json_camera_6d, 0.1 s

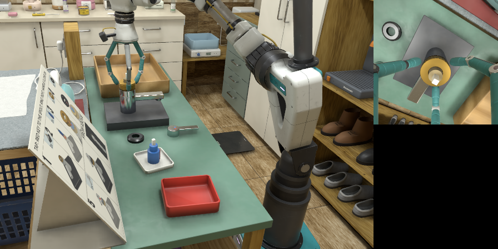R -201 -140 1162, -5 87 49, -27 -48 83, 60, tips 0 -37 199, 31 18 199, -31 18 199. Base. Camera 585, 5 -87 -48
{"arm": {"position": [-0.201, -0.140, 1.162], "rotation": [-0.961, 0.092, -0.262, -0.273, -0.480, 0.834], "gripper": 0.060, "thumb": [0.000, -0.037, 0.199], "index": [0.031, 0.018, 0.199], "middle": [-0.031, 0.018, 0.199]}, "base": [0.000, 0.000, 0.000]}

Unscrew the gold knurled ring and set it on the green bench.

{"arm": {"position": [-0.201, -0.140, 1.162], "rotation": [-0.961, 0.092, -0.262, -0.273, -0.480, 0.834], "gripper": 0.057, "thumb": [0.000, -0.034, 0.199], "index": [0.029, 0.017, 0.199], "middle": [-0.029, 0.017, 0.199]}, "base": [0.000, 0.000, 0.000]}
